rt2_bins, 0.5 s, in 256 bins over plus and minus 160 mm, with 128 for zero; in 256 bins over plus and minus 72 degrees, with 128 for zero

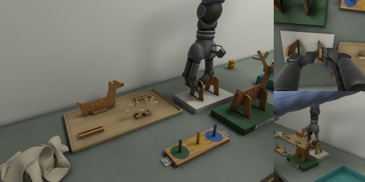R 625 -296 77, 3 7 -100, 36 93 8, 0, tips 0 -12 176, 15 10 177, -15 10 178. Base. Camera 358 310 392, 62 -63 -46, -74 -67 -7

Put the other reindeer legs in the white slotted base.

0 128 128 124 128 128 128 254 128 114 135 128 139 133 128 139 133 128 128 128
